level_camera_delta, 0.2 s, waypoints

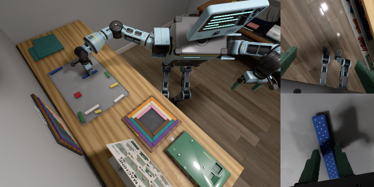R -391 921 774, 0 100 -1, -62 1 78, 28. L 594 653 456, 0 100 0, -100 0 -2, 110. Base. Camera 948, 2 85 53, 100 -3 0

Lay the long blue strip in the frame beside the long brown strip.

R500506500 L500500500 B500500500
